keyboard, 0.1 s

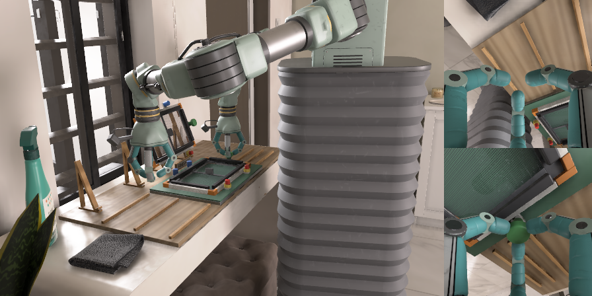R 12 452 1433, 0 100 0, 8 0 100, 24, tips 0 -20 132, 17 10 133, -17 10 132. L -184 361 975, 0 100 0, -90 0 44, 22, tips 0 19 133, 16 -10 133, -17 -10 133. Base. Camera 504, -1 28 96, 100 3 0

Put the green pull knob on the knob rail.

R> f2 x15 thumb 0 2 0 index -1 -1 -2 middle 1 -1 -2 L> d1
